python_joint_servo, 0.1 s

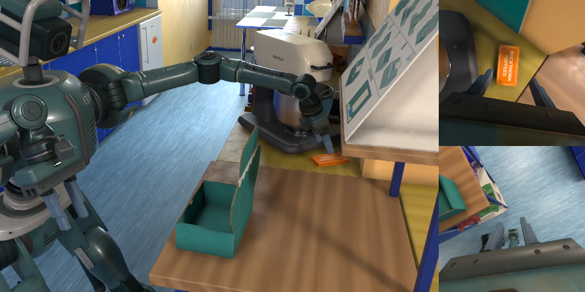R joints 121 66 -89 141 -80 93 -105, 330 -218 182, 37 0 -93, 1 -100 0, 35. L joints 106 56 -118 55 90 -65 38, 595 570 71, 31 26 -91, 62 -79 -1, 78. Torso joints 329. Base. Camera 891 -711 658, -42 80 -42, 89 46 1
right.servo_j([2.120, 1.149, -1.546, 2.462, -1.389, 1.625, -1.829])
right.gripper.move(0.035)
left.servo_j([1.855, 0.978, -2.053, 0.962, 1.576, -1.130, 0.665])
left.gripper.move(0.078)
torso.move(0.329)
base.move(0.000, 0.000, 0.000)

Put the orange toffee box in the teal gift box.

left.servo_j([1.831, 0.961, -2.047, 0.922, 1.588, -1.123, 0.662])
